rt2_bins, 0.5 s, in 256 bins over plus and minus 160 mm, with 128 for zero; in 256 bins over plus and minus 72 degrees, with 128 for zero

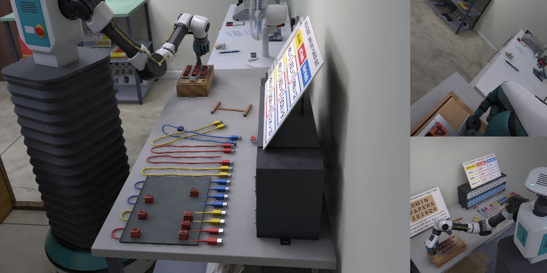R 524 -311 928, 0 0 -100, 83 56 1, 11, tips 15 29 124, 15 66 125, 7 44 74, -10 40 66, -21 39 59. Base. Camera -1095 -1350 1570, 74 47 -48, 51 -86 -7

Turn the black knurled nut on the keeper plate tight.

0 128 129 128 127 128 52 255 130 141 124 131 114 123 128 128 124 128 128 125 129 128 125 128 128 128
